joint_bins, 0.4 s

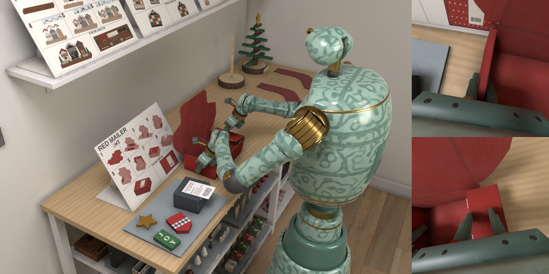R joints 36 21 -43 101 50 -101 76, 538 -134 99, 50 6 -86, 1 -100 -6, 36. L joints 43 17 -60 86 45 -94 82, 535 100 27, 45 4 -89, -1 -100 -5, 12. Torso joints 358. Base. Camera -242 1354 1143, 43 -72 -54, -86 -52 1

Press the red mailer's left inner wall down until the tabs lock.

128 128 128 128 128 128 128 84 125 134 130 135 126 139 127 62 128 128 128 128
